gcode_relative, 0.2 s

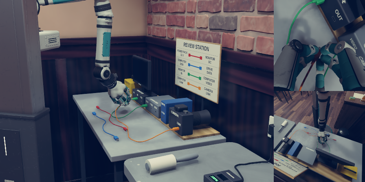R 435 -349 72, 59 -33 -73, -65 -73 -19, 15, tips 0 -16 143, 15 -4 143, 5 10 143, -10 17 145, -16 -8 145. Base. Camera -1182 -823 550, 94 24 -24, 25 -97 -1

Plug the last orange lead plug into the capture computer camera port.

G91 G1 X-12.3 Y-21.7 Z-1.0 A-0.3 B-0.7 C-8.2 S5.9
M100 (thumb) 0.0 14.2 -9.8
M100 (index) -18.9 5.8 -16.5
M100 (middle) -10.6 -15.2 -16.7
M100 (ring) 12.0 -15.5 -17.1
M100 (little) 18.2 6.6 -16.9
